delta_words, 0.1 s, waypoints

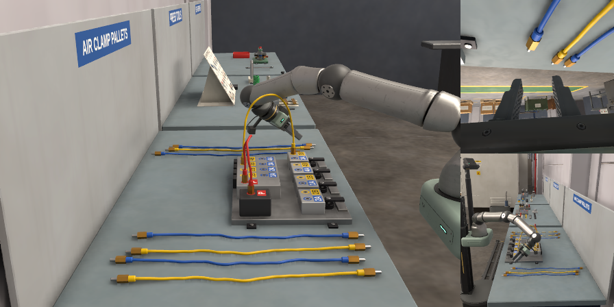R 221 476 1731, 70 67 26, -34 0 94, 37. Base. Camera 552, -1 30 95, 100 2 0

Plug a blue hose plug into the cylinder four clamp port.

R down 48 away 2 tipaway 0 B500500500
